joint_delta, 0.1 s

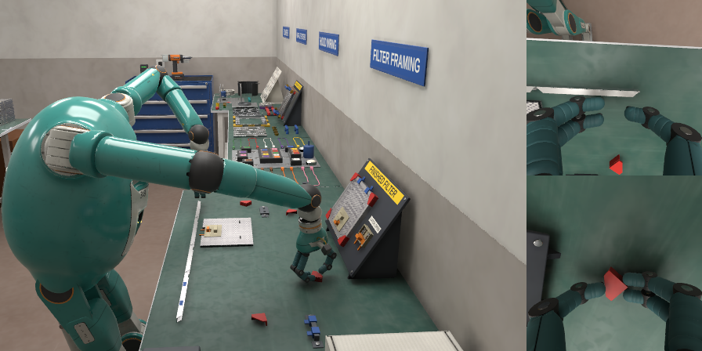R joints 90 39 -96 56 -79 58 8, 626 -192 10, 14 6 -99, -89 -42 -15, 21, tips 0 -19 129, 12 18 131, -12 18 131. L joints 99 99 -121 133 -102 53 143, 286 367 46, -1 0 -100, 0 100 0, 24, tips 0 21 130, 12 -20 130, -12 -20 130. Torso joints 474. Base. Camera 410 -1377 676, 6 95 -30, 100 -6 0

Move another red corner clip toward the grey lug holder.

R500500500500500500500482t500505500i500495500m500495500 L500500500500500500500501t500500500i500500500m500500500 B500500500
